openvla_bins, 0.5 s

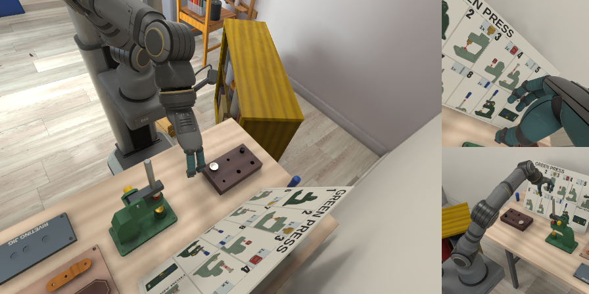R -62 24 460, -13 59 79, 31 79 -53, 38, tips 11 14 106, 23 65 104, 4 66 105. Base. Camera 672, 12 -59 -80

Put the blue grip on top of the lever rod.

202 143 181 134 101 92 125 129 128 127 126 128 129 128 128 128 128 128 128
